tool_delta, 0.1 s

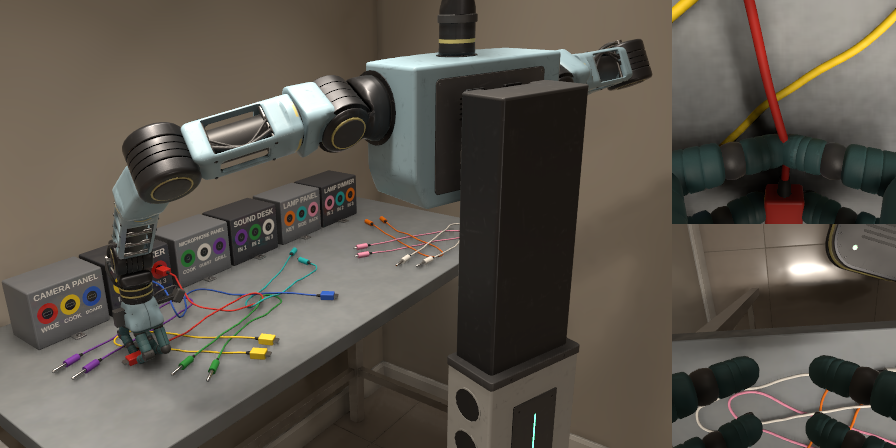R 363 500 1563, 0 100 0, -68 0 -73, 24, tips 19 -20 109, 19 20 109, -19 20 109, -19 -20 109. L -385 646 1090, 1 100 0, 64 0 -77, 0, tips 19 4 106, 19 -6 106, -19 -15 108, -19 15 108. Base. Camera 641, -1 33 94, 100 4 0

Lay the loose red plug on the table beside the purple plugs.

R500500500500500500501t500500500i500500500m500500500r500500500 L500499501500500500501t500491492i500515486m500519483r500480483 B500500500
